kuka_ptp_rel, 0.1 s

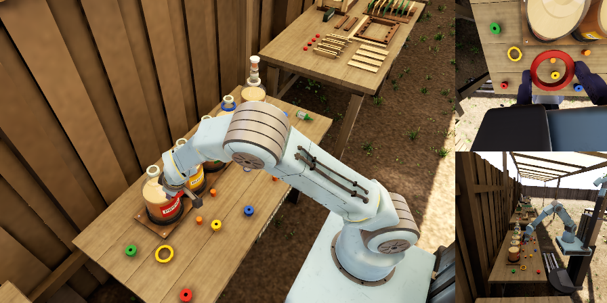R joints -33 44 -25 104 41 24 -41, 617 149 258, 33 6 -94, 18 -98 0, 61. Torso joints 592. Base. Camera 146 491 1050, 39 -55 -74, -83 -56 -3

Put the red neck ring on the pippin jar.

PTP_REL {A1 0.38, A2 1.17, A3 -1.83, A4 -4.76, A5 -3.13, A6 4.76, A7 1.26}
GRIP(55.3)
